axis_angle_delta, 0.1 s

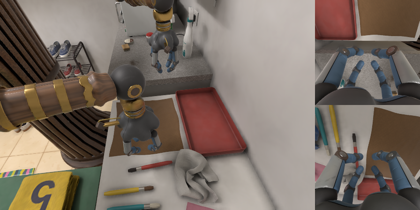R 511 -487 927, 0 0 -100, 64 77 0, 44, tips 0 -32 179, 32 0 179, 0 32 179, -32 0 179. L 639 -134 1012, 0 0 -100, -70 -71 0, 39, tips 0 30 179, 29 0 179, 0 -29 178, -30 0 179. Base. Camera 562 -759 1419, 3 68 -74, 99 -10 -5

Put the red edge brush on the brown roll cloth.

right position: -0.1 -0.1 -1.1; gripper: 4.4; thumb: 0.0 0.0 0.0; index: 0.0 0.0 0.0; middle: 0.0 0.0 0.0; ring: 0.0 0.0 0.0
left position: 0.0 0.0 -0.1; rotation: 0.71 0.69 -0.14 0.2; gripper: 3.9; thumb: 0.0 0.0 -0.1; index: 0.0 0.0 0.0; middle: 0.0 0.0 0.0; ring: 0.0 0.0 0.0
base: 0.0 0.0 0.0
